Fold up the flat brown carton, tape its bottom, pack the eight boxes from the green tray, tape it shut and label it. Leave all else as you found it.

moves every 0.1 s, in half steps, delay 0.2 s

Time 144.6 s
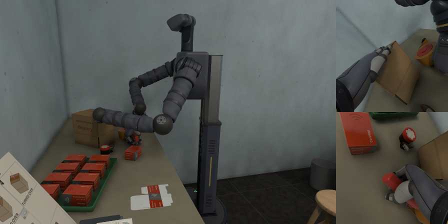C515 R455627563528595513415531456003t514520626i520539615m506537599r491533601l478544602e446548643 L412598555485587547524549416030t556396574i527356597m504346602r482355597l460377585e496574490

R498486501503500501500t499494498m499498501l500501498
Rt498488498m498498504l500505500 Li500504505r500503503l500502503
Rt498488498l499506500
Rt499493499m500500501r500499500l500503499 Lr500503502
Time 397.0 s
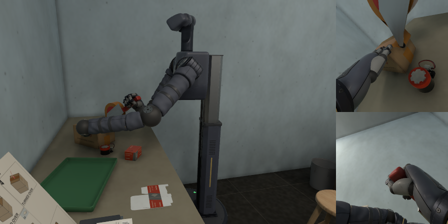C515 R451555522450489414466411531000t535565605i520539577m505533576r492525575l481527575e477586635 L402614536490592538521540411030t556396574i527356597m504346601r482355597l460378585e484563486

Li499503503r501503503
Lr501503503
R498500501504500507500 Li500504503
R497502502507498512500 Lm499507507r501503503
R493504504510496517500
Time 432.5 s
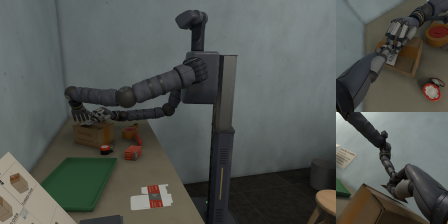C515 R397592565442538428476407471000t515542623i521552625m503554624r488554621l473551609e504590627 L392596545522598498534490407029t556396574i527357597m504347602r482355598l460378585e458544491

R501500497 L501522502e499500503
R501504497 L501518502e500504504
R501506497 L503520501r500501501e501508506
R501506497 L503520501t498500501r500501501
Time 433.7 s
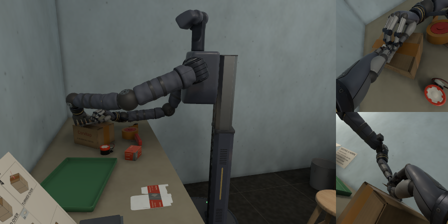C515 R397593565442538428476407471000t515542624i521552625m503553624r488553621l473551609e504590627 L392602546520598501535494406031t556396575i527357597m505344599r483353595l460378585e459547490

Rt500499500i500501500m500501500r500501500l500501500 Lm498506507
R499502498t500498500i500502500m500503500r500503500l500503500 Lt497498500m498505506
Rt500496500i500503500m500504500r500504500l500504500 Lm498506506r498504504
Rt500496500i500504500m500506501r500505500l500505500 Lm498506507
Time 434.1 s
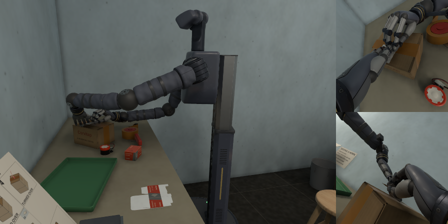C515 R397593565442537428476407471000t515541624i521553626m503553624r488553621l473552609e504590627 L392602546519598501534495406030t555396575i527357597m505345600r482354596l460378585e459547491

Rt500491500i500511500m500511502r500507501l500510500 Lt496498500m498506507r499504505
Rt499490500i500512500m500513503r500506501 Lt498499500
Rt499490500i500512500m500514503l500507500 Lm498507508
Rt498492500i500510501m501514503 Lt500500501
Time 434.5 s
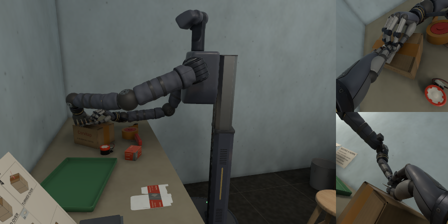C515 R397594565442538428476407471008t516534624i521558624m503557623r488561621l473561609e504590627 L391602546519598502534495406029t554395574i527357597m505345600r483355597l460378585e459546491

Rt498492501i500509502m501514504r500501500l500502500 Lt500501501r498503504
Rt498491501i500509502m502514504 Lt500501502
R502500499i499508502m502514505 Lt498501502
R513498495t498490501m502514505 Lt499501503r498502502
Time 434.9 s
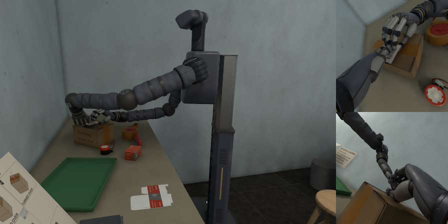C515 R397594565442538428476407471014t516533623i521563624m503561623r488563622l473565609e504590627 L391601546520598503534496406028t555395573i527357597m505347602r483356598l460378585e459546491

R530494492m502514505 Lm497505505r498500500
R548488495t499489502i499507502m502514504 Lt496501503r498502502
R560478504t502490502 Lt490498503r498502502
R569462531i500499501m502514504 Lt487496503m498504504r500501501
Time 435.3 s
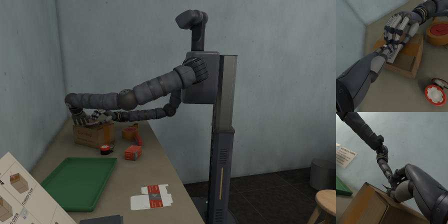C515 R401593566441538429475408471019t512531623i521566625m504564625r488564622l473566609e509592630 L392601546520598503534496406032t565400572i527357597m504348603r481355598l460378585e459547490

R568456565t501504500i501494499m499495499e560504590 Lt497499500
R567452579t501507500i501494499m499488498e559494597 Lt501499499m498505505
R562454575t501507499i500496499m499489497 Lr500502501
R537472543 Lt501500499m498505505
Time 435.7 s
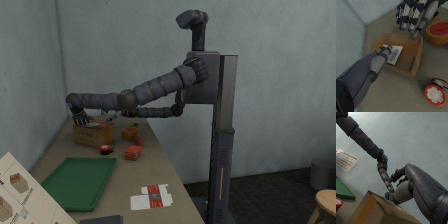C515 R416584574441538428476407470029t514525625i521566626m505572628r488564622l473566609e523594647 L392601546519598502534495406030t554396576i527357597m504346602r481355597l460378585e459547490

R510492513i500499500 Lr501503502
Rm500499500 Lm498505506r501504503
Lm498506506
Lm497506506r500504504
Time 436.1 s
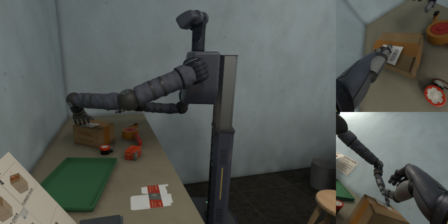C515 R424579582442538428476407471019t515530624i521563625m504564625r488564622l473566609e528592653 L392601546519598502535495406029t555396575i527357597m505347601r482355597l460378585e459547490

Lr500502503
R495502503 Lm497505506
R493504504 Lr501503504
Lr501503504
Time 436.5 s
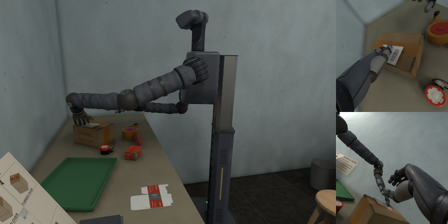C515 R423579582442537428477407471018t515530624i521563625m504564625r488564622l473566609e528592653 L392601546519598502535495406029t555396575i527357597m505347602r482356597l460378585e459547490

hold
hold
L503504501491504501500r501502503
L502496503492508507500
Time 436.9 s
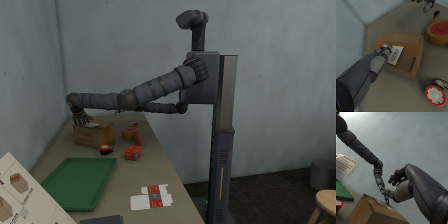C515 R423579583442537428477407471018t515530624i521563625m504563625r488564622l473566609e527592653 L391601546519598502535495406029t555396575i527357597m505347602r482356598l460378585e459547490

L502500511497514518500
L504510514501518530500r500499499
L503524510501514522500m501502502r499498497
L501528502
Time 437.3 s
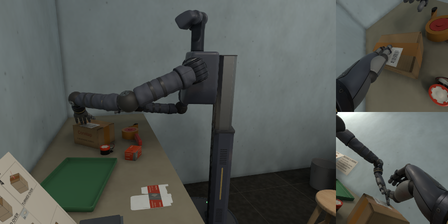C515 R422580583442538428476407471018t515530624i521563625m504563625r488564622l473566609e527592653 L391601548508600500528498404028t555396575i527357597m501350606r483358601l460378585e460547488

L496512493m503501501
L492494486496500498500m503502502r500499499
L483488471m503502503
L477492458
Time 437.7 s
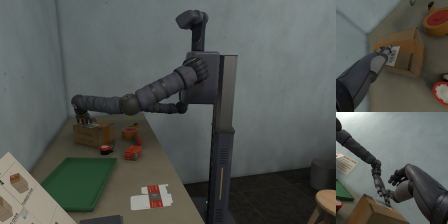C515 R423579583442538428476407471018t515530624i521563625m504563625r488564622l473566609e527592653 L390603547500600502524502403029t555396575i527357597m504348603r482356598l460378585e462550485

L485510467m501501501
L496524486m500499498
L506510494m499501501
L514490492m498502502
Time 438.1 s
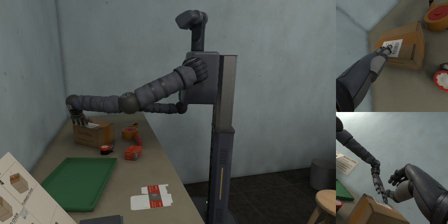C515 R423579583442538428476407471018t515530624i521563625m504563625r488564622l473566609e527592653 L387603541500600501524501403030t555396575i527357597m506346602r482355597l460378585e461549486

L529486483m500503503
L542492477m500502502e525500444
L532510484m500499500
L515524494
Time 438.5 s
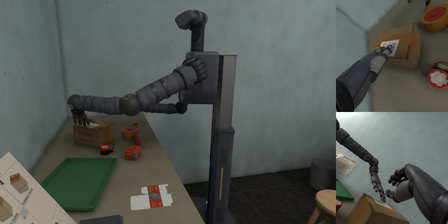C515 R422580583442538428476407471018t515530624i521563625m504563625r488564622l473566609e527592653 L393602537500600500524500403029t555396575i527357597m504348603r482355597l460378585e465550477

L507508508
L507488517m501501501
L516486532m502502502
L521492541
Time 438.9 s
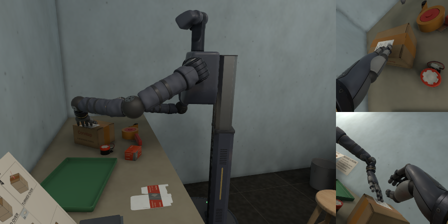C515 R422580583442538428476407471018t515530624i521563625m504563625r488564622l473566609e527592653 L396603538500600501525501403030t555396575i527357597m504345601r482355597l460378585e467551475

L517510529m500499498
L507524512m500498498
L507510500m500498498
L513492495m500500499
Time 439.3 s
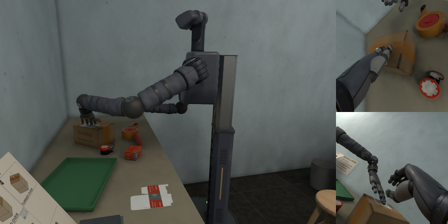C515 R423579583442537428477407471018t515530624i521563625m504563625r488564622l473566609e527592653 L399604544500600501525501403030t555396575i527357597m504346601r482355597l460378585e467552476

L526488485
L535492477m501500499
L527510482m500499498
L511524491m500498497
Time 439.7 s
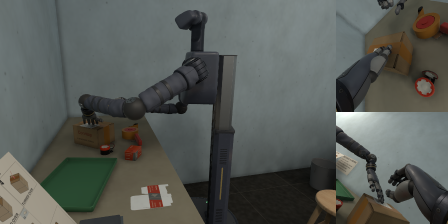C515 R422580583442538428476407471018t515530624i521563625m504563625r488564622l473566609e527592653 L404602541500600501524500403029t555396575i527357597m504348604r482355597l460378585e470552470

L499510494m501499498
L493492488m501501500
L484486472m501504504
L479492459m500501499
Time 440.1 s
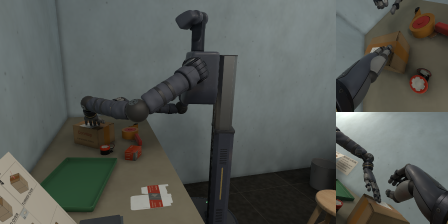C515 R422580583442538428476407471018t515530624i521563625m504563625r488564622l473566609e527592653 L405603539500600501524501403030t555396575i527357597m505347602r482355597l460378585e472553469

L486512471m500499496
L494526490e499500503
L497522499m499500497
Lm498504502
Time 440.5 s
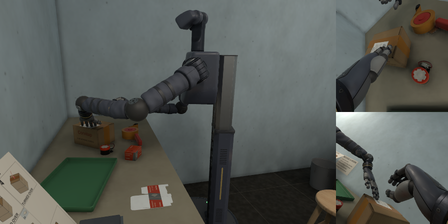C515 R423579583442538428477407471018t515530624i521563625m504563625r488564622l473566609e527592653 L402604533500600502524501403031t555396575i527357597m506345599r482355597l460378585e472552468

Lm498502502
L500508500m498502503r500501501
R501498502t500495500i500505500m500505500r500505500l500505500 L500504500m497503504
R519484512t500487500i500513500m500513500r500513500l500512500 L504482500m497503505r500501502
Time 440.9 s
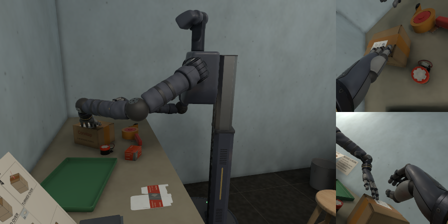C515 R423579583442538428477407471018t515530624i521563625m504563625r488564622l473566609e527592653 L402605533500600502524502403031t555396575i527356597m506345597r483354596l460378585e472552468

R538472522t500480500i500520500m500519500r500520500l500517500 L513458495m497504505r500501502
R547464526m500515500 L537442488m499502503r500501501
R550462526 L563438477m501500501r500499499
R550462526l500504500 L581442469m502499500r500500499
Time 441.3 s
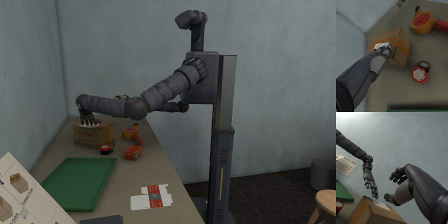C515 R429574587442538428476407471055t515512624i521582626m504582626r488583622l472582610e533590660 L405597532500600501524501403029t555396575i527357597m503348602r483356598l460378585e473549464

R547464526 L590448464
R546464527 L592450463
R546464527e540480530 L593450464
R546464527 L593448464
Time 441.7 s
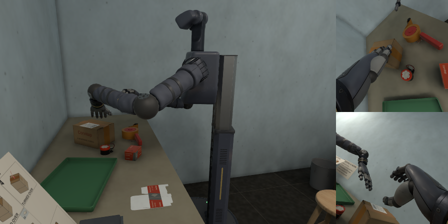C515 R439567592442538428476407471060t515509624i521584625m504584625r488585622l472586610e539586667 L422587525500600500524500403029t555396575i527357597m505347602r483356598l460378585e482545452

R544466523 L587452467e565450448
R527480514 L553472480
L518490494
hold
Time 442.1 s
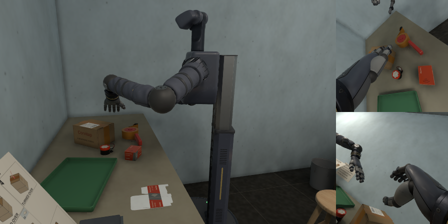C515 R449559597442538428477407471060t515509624i521584625m504584625r488585622l472587610e549580674 L441576518500600500524500403029t555396575i527357597m505347602r482356598l460378585e499534437

R496502500
hold
L502500499
R503498498
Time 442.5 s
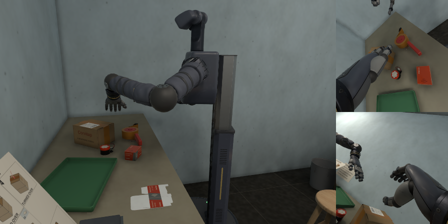C515 R448560598442538428476407471060t515509624i521584625m504584625r488585622l472587610e550581674 L441576518501600501524500403029t555396575i527357597m505347602r482356598l460378585e499534437

R503498498
hold
R503500501
hold
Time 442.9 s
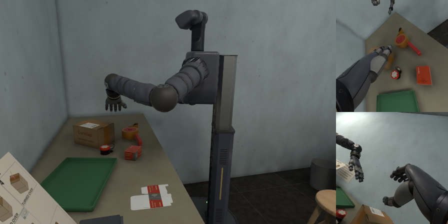C515 R449559597442538428476407471060t515509624i521584625m504584625r488585622l472587610e550580674 L441576518501600501524500403029t555396575i527357597m505347602r482356598l460378585e499534437

hold
hold
hold
hold
